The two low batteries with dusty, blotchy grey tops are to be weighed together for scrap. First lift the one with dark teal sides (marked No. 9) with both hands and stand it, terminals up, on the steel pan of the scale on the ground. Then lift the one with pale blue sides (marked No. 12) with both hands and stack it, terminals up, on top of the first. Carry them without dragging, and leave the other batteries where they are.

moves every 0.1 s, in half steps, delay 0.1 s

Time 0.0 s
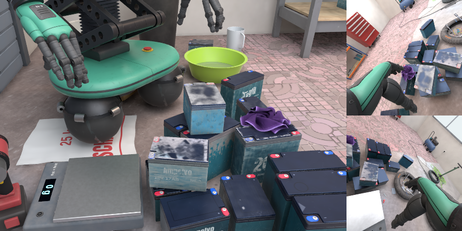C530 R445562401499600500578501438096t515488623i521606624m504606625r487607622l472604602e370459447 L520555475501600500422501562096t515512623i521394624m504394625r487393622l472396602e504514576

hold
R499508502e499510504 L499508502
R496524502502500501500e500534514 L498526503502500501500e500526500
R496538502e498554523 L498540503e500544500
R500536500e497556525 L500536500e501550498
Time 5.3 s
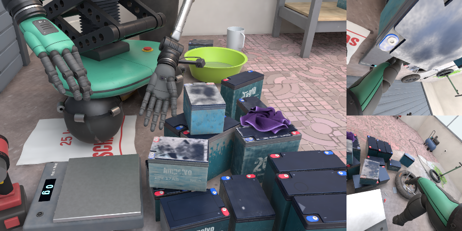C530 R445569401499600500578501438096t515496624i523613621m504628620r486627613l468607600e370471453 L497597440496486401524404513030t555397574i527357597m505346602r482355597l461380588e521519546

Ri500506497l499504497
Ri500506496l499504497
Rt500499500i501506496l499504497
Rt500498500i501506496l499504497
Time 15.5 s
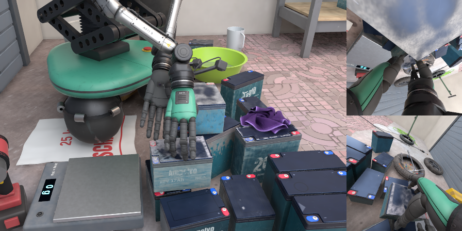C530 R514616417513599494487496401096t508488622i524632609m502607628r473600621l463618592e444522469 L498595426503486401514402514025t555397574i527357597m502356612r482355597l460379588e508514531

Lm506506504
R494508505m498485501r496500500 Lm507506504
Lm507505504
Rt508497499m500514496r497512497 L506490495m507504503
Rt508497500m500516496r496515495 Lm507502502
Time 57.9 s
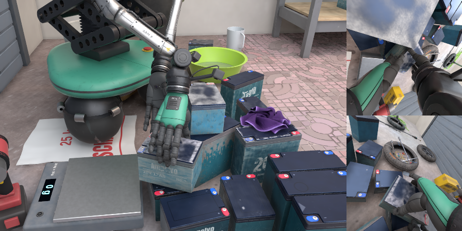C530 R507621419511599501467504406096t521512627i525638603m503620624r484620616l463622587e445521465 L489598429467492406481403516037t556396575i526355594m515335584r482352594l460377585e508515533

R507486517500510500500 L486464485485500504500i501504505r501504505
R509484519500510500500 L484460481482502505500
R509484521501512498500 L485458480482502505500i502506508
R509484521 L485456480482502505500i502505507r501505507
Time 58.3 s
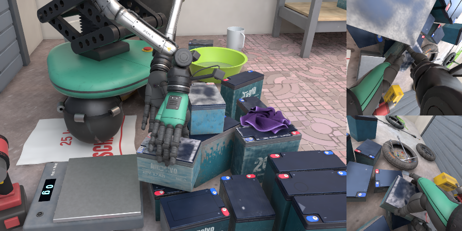C530 R507621419511599501465505406096t517513626i525638603m504621623r485623615l463622587e445522466 L488597429466490406482403517038t556396575i525351589m515335583r481350591l460377585e509516534

hold
Rt504531497
Rt502533497 Lr502507509
Rt502534496i500499501
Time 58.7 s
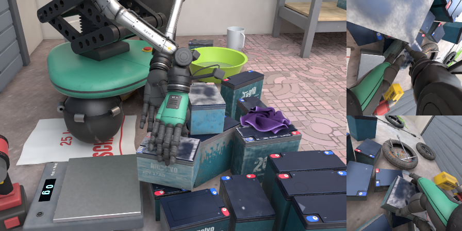C530 R507621420511599501465505407096t514513626i525638603m504622623r486624614l463622587e445522466 L487596428466490407483403517040t556396575i524348585m514334582r480348588l460377585e510516534

Ri498494506
Ri497495505
Ri498488510
Ri500487509
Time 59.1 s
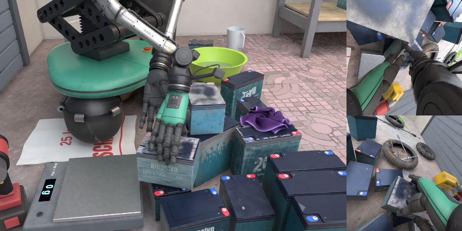C530 R507621421511599502465506407096t511514626i524634607m504623622r486625613l463622587e445522466 L487596428466490407483403516040t556396575i524348585m513334582r480349589l460377585e510516534

Ri503487509
Ri504486508 L493466483
Ri505485507
hold
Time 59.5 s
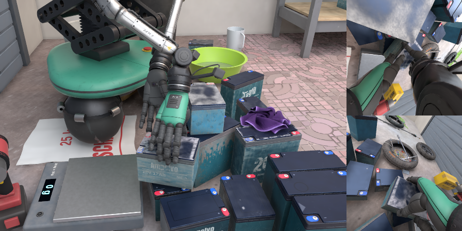C530 R507621421512599502465506407094t510514626i525622616m505622622r486625613l463622587e445522467 L487596428466490406484403516040t556396575i524348585m513334582r480349589l460377585e510516534

hold
Ri503488506
hold
hold
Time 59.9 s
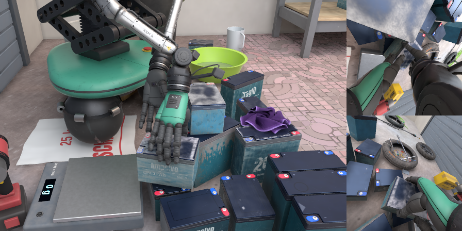C530 R507621421512599502464506407094t510512626i528620617m506621623r487625614l463622587e445522467 L487596428466490406484403516040t556396575i523348585m513334582r480349590l460377585e510516534

R511484512499510502500 L493464483
R511484512499512502500 L491462481477502501500
L491460481
R511482515 L491458479477504501500
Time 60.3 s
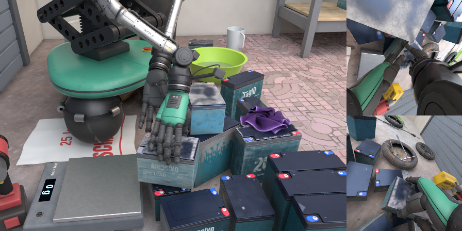C530 R507620420511599501464505407094t508512626i529620618m506621623r488625614l463622587e445522467 L487596428466490407484403516040t556396575i523348585m513334582r480349590l460377585e510516534

R511480515499512502500 L491456481479504502500
R510476514499514502500 L491452481479504502500
R510474514 L491452481479504502500
R508472513498514503500 L489452480
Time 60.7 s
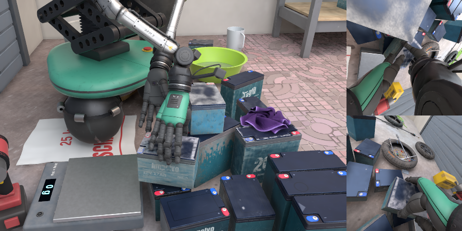C530 R507620420511599502463506407093t508512626i529619618m507621623r488625614l463622587e445522467 L487594428465490407485402516041t556396575i523347583m513334581r480349590l460377585e512516535

R508470513 L489452480479504502500
R509468511496516502500 L489452480m503500499
hold
hold
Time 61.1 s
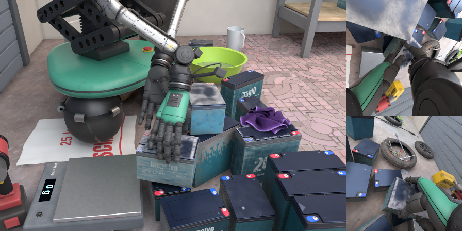C530 R507619420511599502461506408093t507512626i530618618m507621623r489625614l463622587e445522467 L487593428463490408487402516041t556396575i523347582m512333580r480349590l460377585e514516537

R510474514
hold
hold
R508470513 L487456481478502499500
R505466513496516502500 L484452481478504499500
